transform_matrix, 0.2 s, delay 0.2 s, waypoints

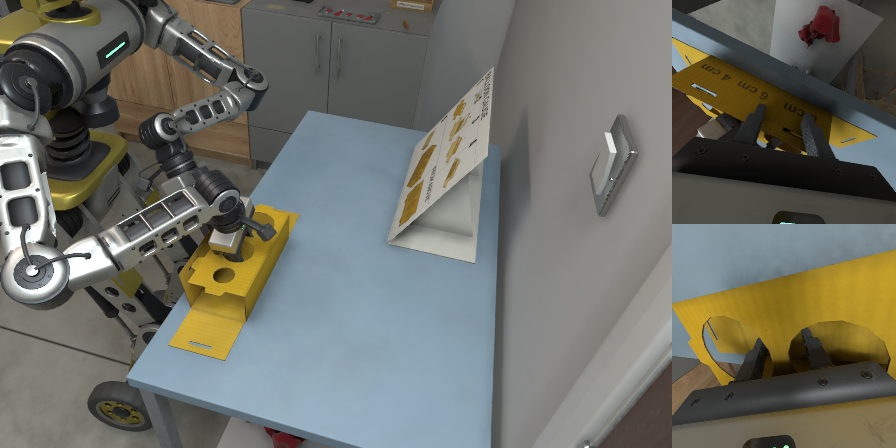R 387 -160 823, 6 34 -94, -8 -94 -34, 48. L 323 -143 865, 52 -29 -80, 10 96 -27, 51. Base. Camera 637 -871 1537, -7 76 -65, 99 14 6
right matrix: 0.994 -0.084 0.064 0.387 -0.101 -0.936 0.338 -0.160 0.031 -0.343 -0.939 0.823; gripper: 0.048
left matrix: -0.847 0.099 0.522 0.323 -0.064 0.956 -0.285 -0.143 -0.528 -0.275 -0.804 0.865; gripper: 0.051
base: 0.000 0.000 0.000

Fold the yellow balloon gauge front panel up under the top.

right matrix: 0.995 -0.085 0.061 0.388 -0.101 -0.931 0.350 -0.160 0.027 -0.354 -0.935 0.811; gripper: 0.050
left matrix: -0.847 0.093 0.523 0.338 -0.069 0.956 -0.283 -0.146 -0.527 -0.276 -0.804 0.864
